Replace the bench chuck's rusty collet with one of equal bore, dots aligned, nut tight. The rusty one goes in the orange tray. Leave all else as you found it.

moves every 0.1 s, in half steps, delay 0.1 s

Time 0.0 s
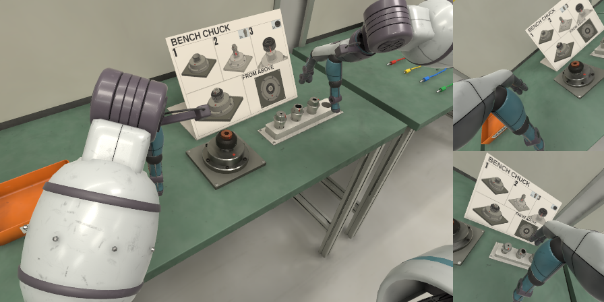C544 R569620436500600500462500592119t521486652i530630654m506630655e690591435 L469620365501600500538500407119t521513652i530370654m506370654e462628247

hold
R502498508500498500500t500503501i500497501m500496500 L503500504500502500500t500497501i500503501m500504500
R505494519500496500500t500507501i500493501m500493500 L507502508500508500500t500493501i500507501m500507500
R514488545500490500500t500510501i500490501m500490500 L514502517500516500500t500490501i500510501m500510500
R521482569500484500500t500511501i500489500m500489500 L521502528500526500500t500489500i500511500m500511500
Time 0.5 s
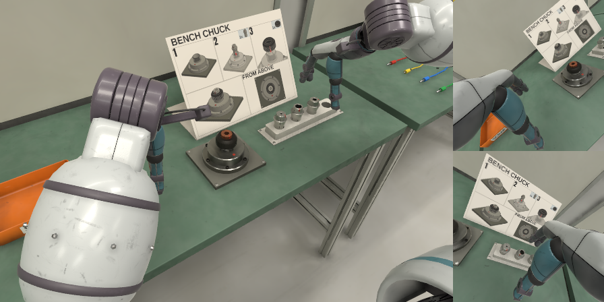C544 R570620437500600500461500592117t521489653i530626655m506627654e691591435 L469620366500600500536500407117t522511653i530374655m506373654e462628247

R527478584500482500500t500510500i500490500m500489500 L528502536500534500500t500490500i500510500m500511500e493490521
R527478586499480502500t500511500i500490500m500489500 L533504539500536500500t500490500i500510500m500511500e493518546
R523482574499482502500t500510500i500490500m500489500 L532506541501538498500i500510500m500511500
R515486552500488500500t500510500i500490500m500489500 L531506543501538498500t500494500i500504500m500505500
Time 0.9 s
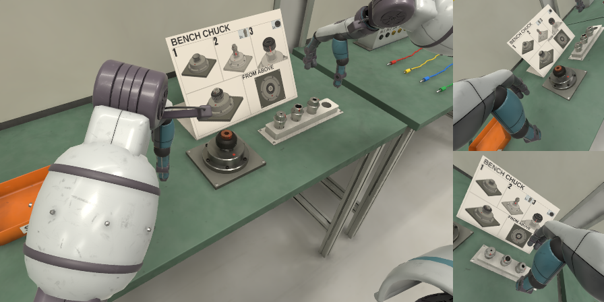C544 R575615456500600500448500585086t522505653i530611655m506612654e699594434 L476620374500600499511500401087t522496653i530389655m506389654e461626252

R508492527502494501500t500511500i500489500m500489500 L531508543501538498500t500495500i500504500m500504500
R504496509t500510500i500489500m500489500 L532506541500538500500t500498500i500501500m500501500
Rt500509500i500489500m500488500 L535506540500538500500t500491500i500506500m500504500
Rt500509500i500495500m500495500 L536504543500540500500t500498500i500501500m500501500
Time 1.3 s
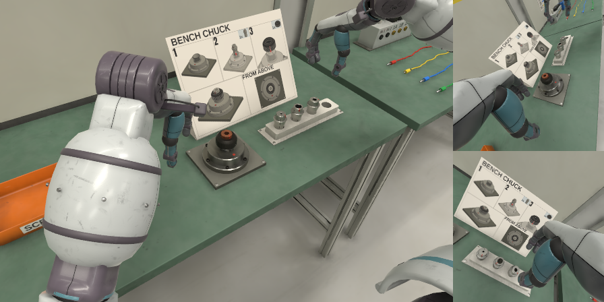C544 R577613461500600500444500583061t521517653i530598655m506598655e702594434 L482621383500600500482500402077t522491653i530394655m506394654e460635267

Rt500508500i500495500m500495500 L534506542501540498500t500494500i500503500m500502500
Rt500501500i500496500m500498500 L532506541501538498500t500502500i500498500m500499500
Rt501509498i500489498m500494499 L532506541500538500500
R500500500t500501500i500499500m500499500 L534504542500538500500
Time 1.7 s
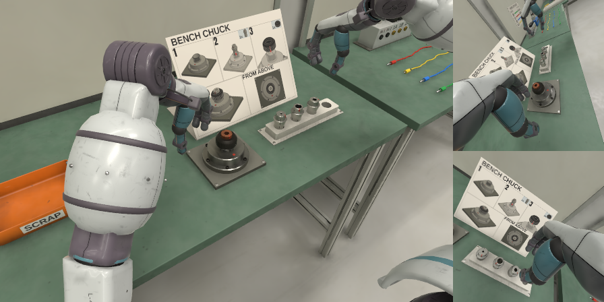C544 R577613461500600500444500583047t521523654i530591655m506592654e702595434 L490622392500600500454500411071t522487653i530396655m506395654e461641283

Rt500505499i500498499m500498499 L534506542500538500500
Rt499498501i500505501m500501501 L534506542500538500500t500501500
Rm500501500 L535510545500538500500e516500571
L537514548500538500500e511488559
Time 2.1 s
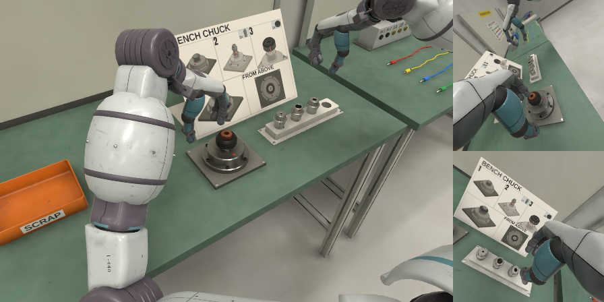C544 R577613461500600500444500583042t521527653i530589654m506590654e702595434 L497623401500600500431500428074t522489653i530395655m506394654e464644300

Rt500499500 L541528550500536500500e514496556
L545544555500530500500e522514558
L540550547500520500500
L525540533500510500500
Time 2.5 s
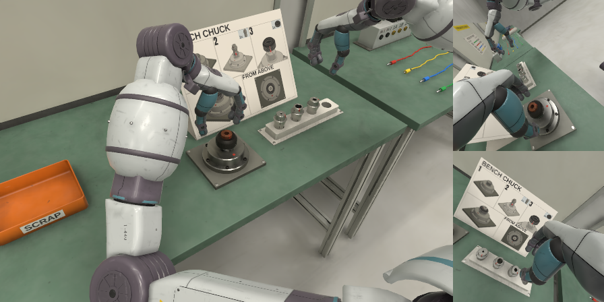C544 R577613461500600500444500583045t521526653i530591655m506591654e702595434 L504629410500600500416500445074t521489653i530395655m506394654e467644313

L512524516
hold
hold
hold
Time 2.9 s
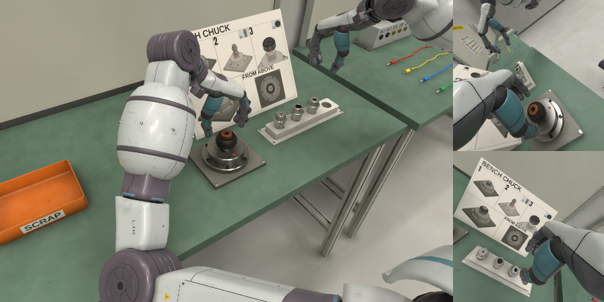C544 R577613461500600500444500583045t521525653i530591655m506591654e702595434 L508635415500600500414500449074t521489653i530395655m506394654e470646316

hold
L507510499
L512522495t500498500i500501500m500502500
L509538496t500499500i500499500m500501500
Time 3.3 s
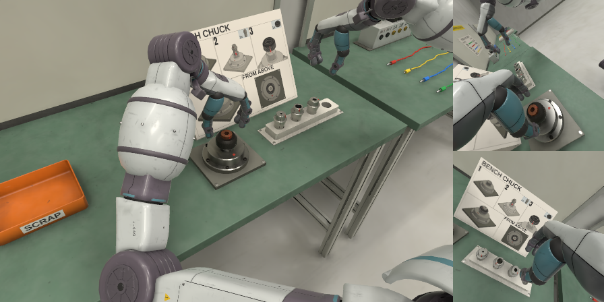C544 R577613461500600500444500583045t521525653i530591655m506591654e702595434 L509636415500600500414500449074t521489653i530395655m506394654e470647316

L503546499t500494500i500503500m500502500
L500542500t500499500i500501500
L500528500t500496500i500504500m500505500
L500512500t500496500i500504500m500505500
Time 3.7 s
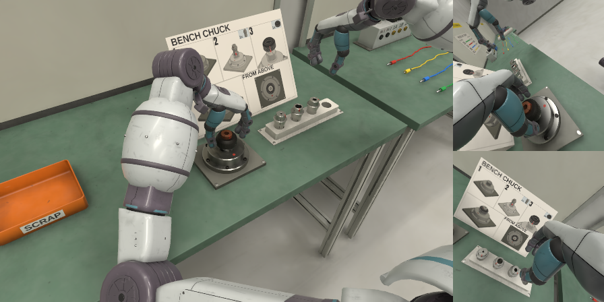C544 R577613461500600500444500583045t521525653i530591655m506591654e702595434 L510644414500600500414500449069t522486653i530396655m506396655e470651313

Lm500505500
L500500500t500496500i500504500m500505500
Lt500497500i500505500m500505500
Lt500497500i500505500m500505500
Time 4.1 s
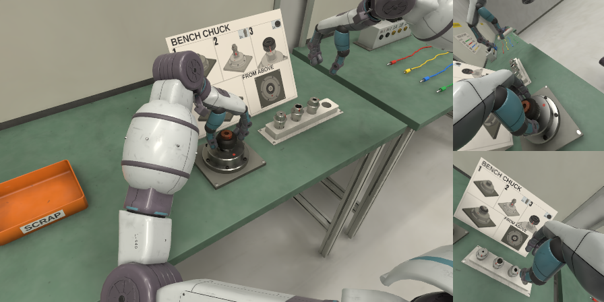C544 R577613461500600500444500583045t521525653i530591655m506591654e702595434 L510645414500600500414500449061t522482653i530400655m506402655e470652312

Lt500501500i500506500m500505500
Li500506500m500505500
Li500506500m500505500
L500500500500498500500t500492499i500505499m500502499
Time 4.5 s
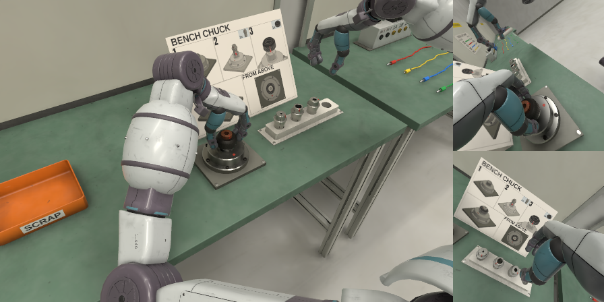C544 R577613461500600500444500583045t521525653i530591655m506591654e702595434 L510645414500600500414500449054t522482653i530406655m506408655e470652312

L498500499500490500500t501480497i500511497m500505498
L498500499500480500500t502470494i500517496m500508497
L498500499500458500500t502470494i500518496m500509497
L498498499502436501500t504470494i499520496m500511497
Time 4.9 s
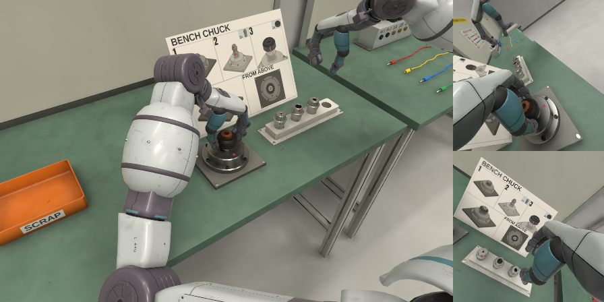C544 R576613461500600500444500583045t521525653i530591655m506591654e702595434 L510646414500600500420500440050t520479653i531409654m506409654e470652310

L498498499502416501500t507471494
L497498501502402501500t509471494
L498498499502396501500
L500498500502396501500
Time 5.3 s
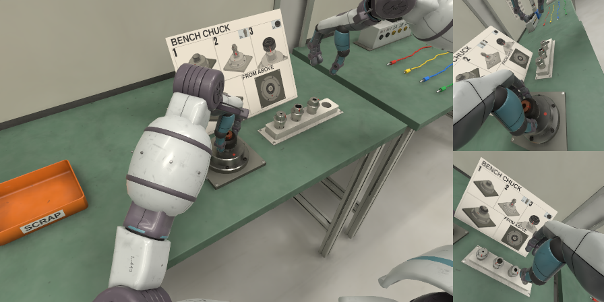C544 R577613461500600500444500583045t521525653i530591655m506591654e702595434 L510646415500600499462499408049t519478653i531409655m505409654e467651301

L501498498502396501500
L501498498501396503500
L503498499501412503500
L503498499501438503500
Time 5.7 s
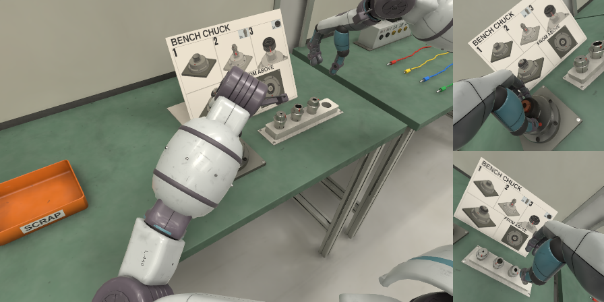C544 R577613461500600500444500583045t521525653i530591655m506591654e702595434 L509646415501600501543500410049t522478653i531408655m505410654e467651304

L503498499498454503500
L503498499496458503500e507482541
L504498500499458502500i498522495e484436521
L505498498499460502500e470396508
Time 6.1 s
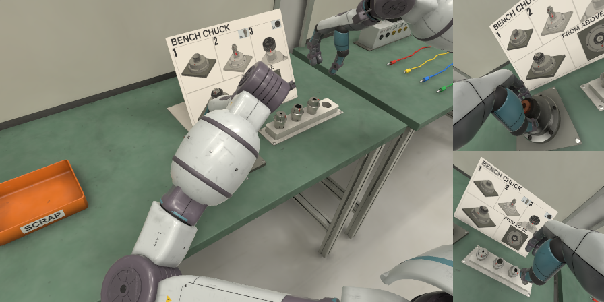C544 R576613461500600500444500583045t521525653i530591655m506591654e702595434 L509645415500600501572501430049t522478653i531408655m505410654e470651314

L504498497499462502500e471382507
L503498499498462499500e480380512
L504498500498462499500e487382516
Re501492498 L504498500500462500500e495388518
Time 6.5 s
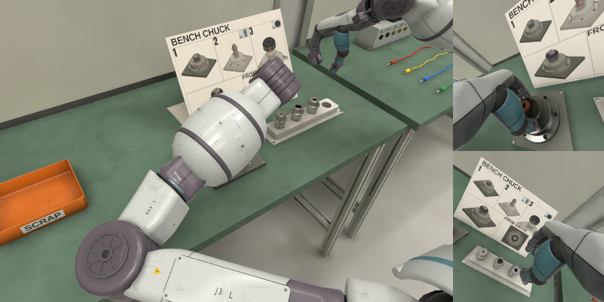C544 R576613461500600500444500583045t521525653i530591655m506591654e702595434 L509646415499600500589501454049t521478653i530408655m505410654e465628315

L505498498500462500500e503392520
L507498499499458497500e510394526
L506498501498454499500e518392533
L506498501498454499500e523402536
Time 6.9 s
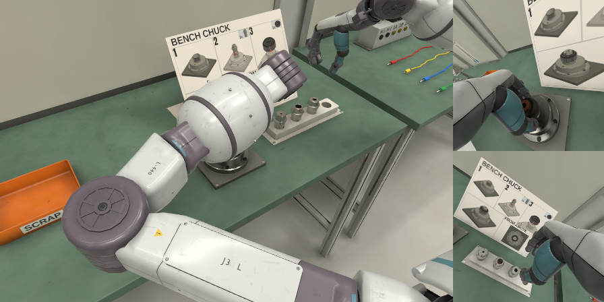C544 R576613461500600500444500583045t521525653i530591655m506591654e702593434 L509646414499600501598501482049t522477653i530407655m505409654e464606319

Re502502501 L506498501498454499500e528410536
L508498502498440499500e539404545
L508498502498416499500e555396561
L508498502498410499500e556412559
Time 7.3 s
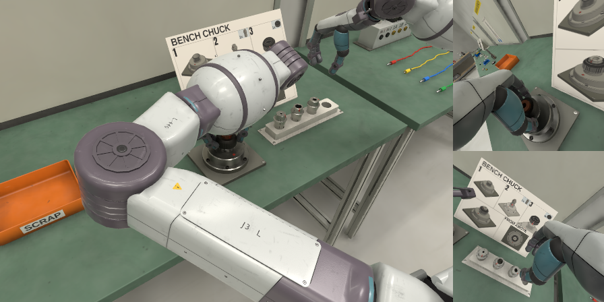C544 R576613461500600500444500583045t521525653i530591655m506591654e702594434 L509646414499600501597501523049t522477653i530407655m505409654e470586326

L508498502498424499500e545438543
L508498502498452499500t501486498i499512498m501506499e530464528
L508498502498480499500t499500500i500501500m500501500e517478514
Lt499501500i500501500m500499500e512480507
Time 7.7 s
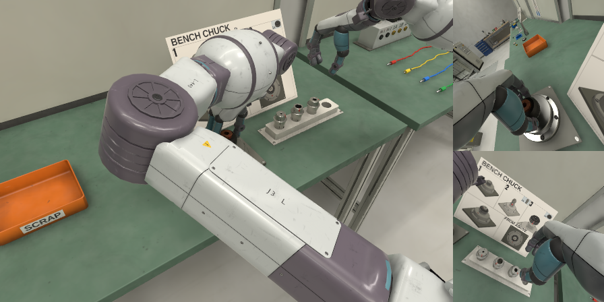C544 R576613461500600500444500583045t521525653i530591655m506591654e702594434 L509645414498600500576501565049t524477653i530406655m505409654e478572335

Lt499501500i500501500e509478500
L505500503499504497500t499501500i500501500
L505500503499506497500t500502500i499501500m500500499
L503500502500518500500t500505500i499498500m500496500e499490493
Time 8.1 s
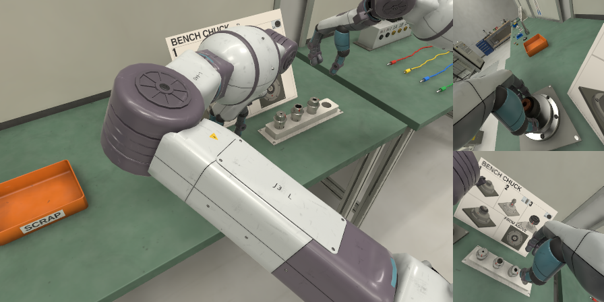C544 R577613461500600500444500583045t521525653i530591655m506591654e702594434 L509645414499600500577501564054t523478653i530402655m504406655e480569335

L503500502500540500500t499507500i499496499m501492500
L503498502500564500500i500496499m502491500
L500498500500586500500m502494500
L498498499502598501500m501499500
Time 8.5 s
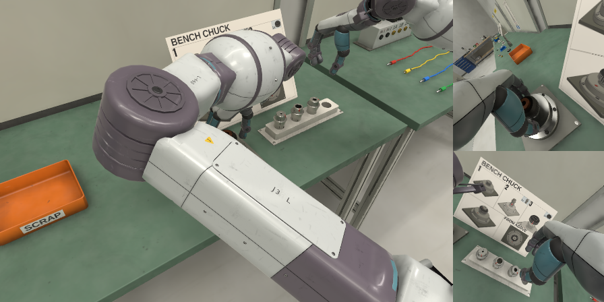C544 R577613461500600500444500583045t521525653i530591655m506591654e702594434 L510645415499600499594501534067t522485653i530398655m506398654e479568332

L499498497503604499500i500501500m500502500
L499498497503604499500e442548399
L497498496503604499500i500502500e440574393
L497500498503602499500i500501500
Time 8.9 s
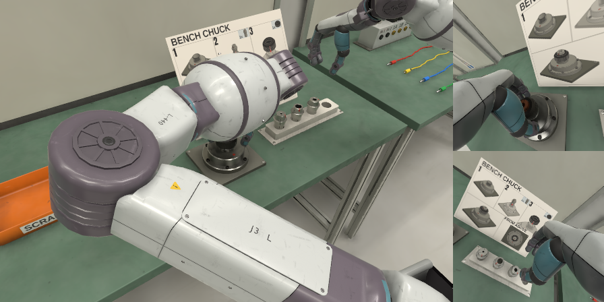C544 R577613461500600500444500583045t521525653i530591655m506591654e702594434 L510645415499600499595501470067t522485653i530398654m506398654e469573315

L496498500503600499500
L497496498503596499500e471538399
L497500496501590498500
L498500499502586497500
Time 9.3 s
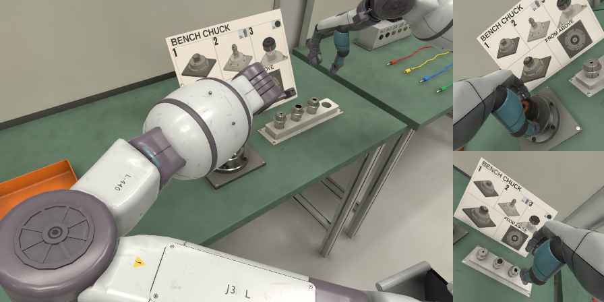C544 R576613461500600500444500583045t521525653i530591655m506591654e702594434 L510645414498600499544500410066t522485653i530399654m506399654e461584294

L497500501502580497500
L495500502502574497500e493520467
L496500503502572497500
L497498501501570498500
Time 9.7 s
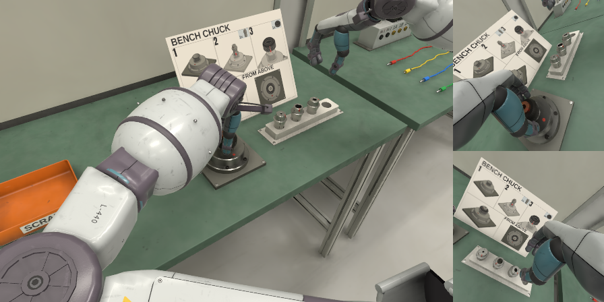C544 R576613461500600500444500583045t521525653i530591655m506591654e702594434 L510645414498600500487500401066t522485653i530399654m506399654e459590284

L497498501499570497500e496536516
L497500501499572497500t499498500i500502500m500502500
L499504502499576497500t499495500i500505500m500505500
Re502502501 L501502503499574497500e504510550
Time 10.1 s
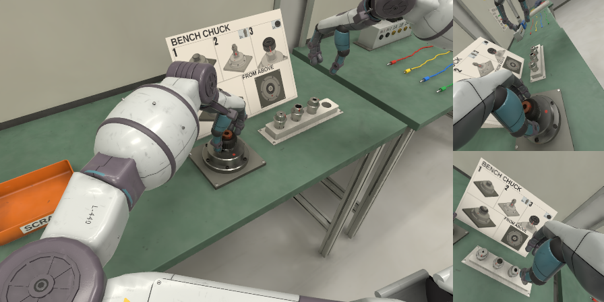C544 R577613461500600500444500583045t521525653i530591655m506591654e702593433 L509645414499600501445500416066t522485653i530399654m506399654e458595286

L502500501498558499500t500495500i500505500m500505500
L502498501498538499500t500501500i500505500m500505500
L502496501498518499500i500505500m500505500
Lt500501500i500505500m500505500
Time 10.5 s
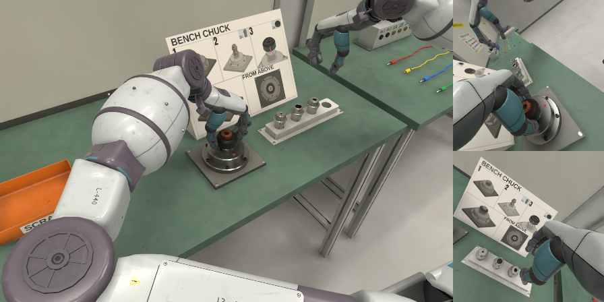C544 R577613461500600500444500583045t521525653i530591655m506591654e702594434 L510645414499600501415500447056t521482653i530405654m506405654e459597294

L500500500i500505500m500505500
Li500499500m500505500
L498500499500498500500m500505500
L498500499500482500500t501494500i500504500m500501500
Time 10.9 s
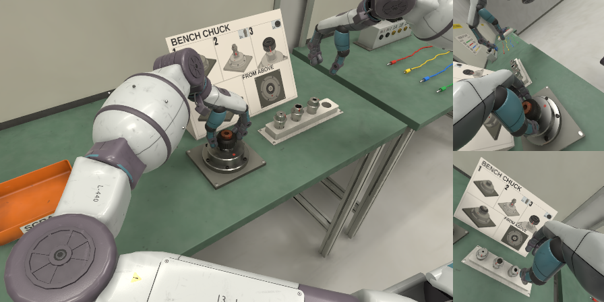C544 R577613461500600500444500583045t521525653i530591655m506591654e702594434 L510645415500600500414500448053t521483653i530408655m506411655e459597295

L498500499500464500500t501484498i500511498m500504498
L498500499500444500500t502476496i500516497m500507497e496488461
L501500498500430500500t502479497i500514497
L501498498503426499500t502481497
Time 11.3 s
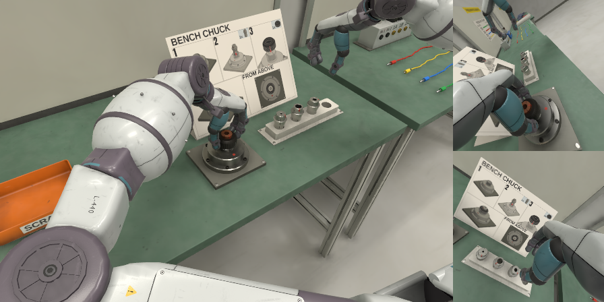C544 R577613461500600500444500583045t521525653i530591655m506591654e702593434 L509645415499600499434499425050t521480653i530409655m506411654e458596290

L501498498503426499500t502483497i499512497e499486465
L501498498503426499500t503483498i499512498m500507498
L503498499502426501500t503484498
L504498497500426500500e498510508
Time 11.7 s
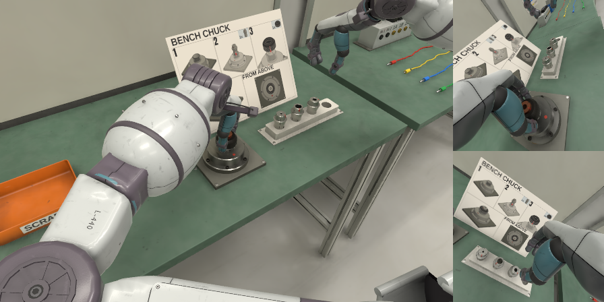C544 R577613461500600500444500583045t521525653i530591655m506591654e702593433 L509645415500600500475500403050t520480653i530409654m506411654e458593284

L504498497500426500500i500512498m501506498
L504498497502420501500t503485498m501507498
L505498498501414503500e512476561
L507498499499408502500
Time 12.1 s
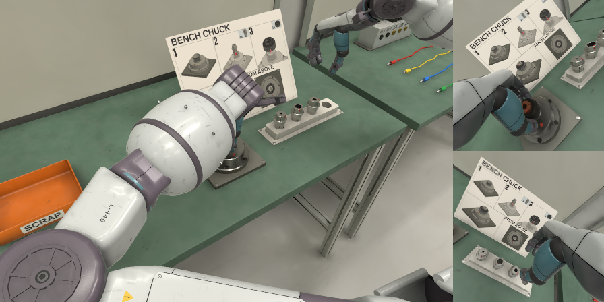C544 R576613461500600500444500583045t521525653i530591655m506591654e702593433 L509645415500600500530500405050t520479653i530408655m506410654e458594288

L507498499499402502500e525464599
L507500499499398502500
L509500500497396501500e539472618
L511500501496396500500e549458617
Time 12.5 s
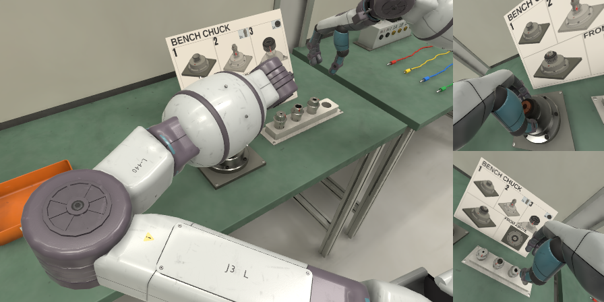C544 R576613461500600500444500583045t521525653i530591655m506591654e702593434 L508645414500600502589500455050t520479653i530408655m506410654e462588305

L511500501495398502500e558432606
L512502502496398503500e565418593
L512502502497398501500t504487498e567420581
L510500503497412501500e559434563
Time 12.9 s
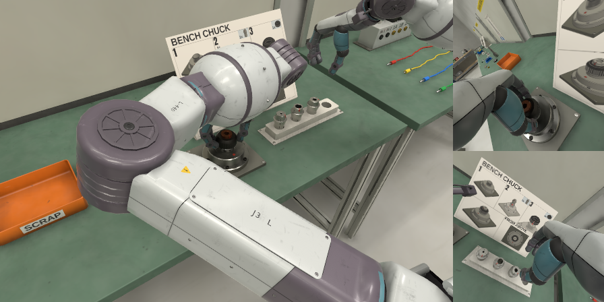C544 R576613461500600500444500583045t521525653i530591655m506591654e702593433 L508645414499600501596501528050t521478653i530406655m506409654e472576326

L509500505497432498500t502490499i499513498e542460544
L509500505498460499500t500495499i500506499m500504499
L507502504498484499500t498500500i500501500m500499500
L507502504499500497500t498501500i501500500
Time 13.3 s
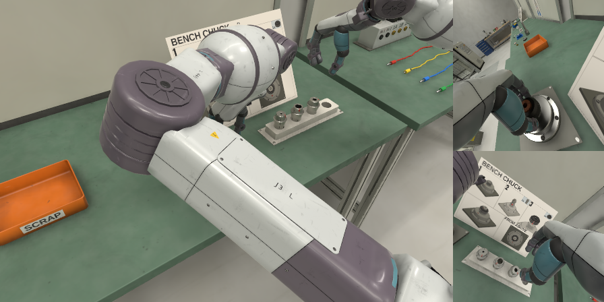C544 R576613461500600500444500583045t521525653i530591655m506591654e702593433 L509645414498600500576501565051t523477653i530405655m506408655e481567335

L507500504501508498500i500501500
L505500503501522498500t500502500i500501500m500501500
L503502502500542500500t500503500i499501500m500500499
L503502504500568500500t500506500i500498500m500495500e483492465
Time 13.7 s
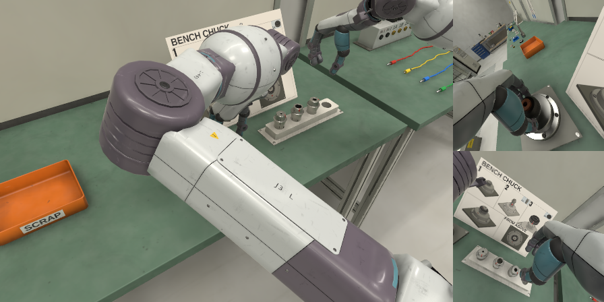C544 R577613461500600500444500583045t521525653i530591655m506591654e702593433 L509645414499600500580501560055t521478653i530401655m506405655e480567334

L501500503501590498500t500506500i500496499m500492499
L502496501503602499500m501493499e460500420
L501498498503606499500e444534407
L499498497503606499500i500501500m500500501e435572399
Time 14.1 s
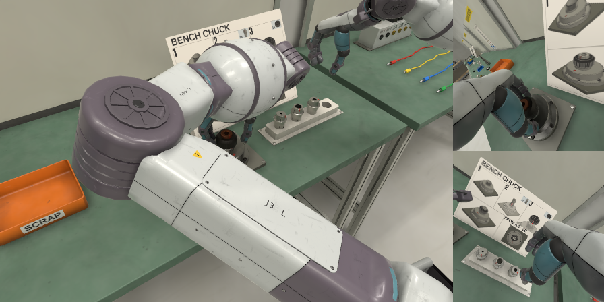C544 R577613461500600500444500583045t521525653i530591655m506591654e702593433 L510645415499600499600501495067t521485653i530397654m506397654e475567324

L495500497503604499500
L495500497503602499500
L498498499503600499500
L498498499503596499500
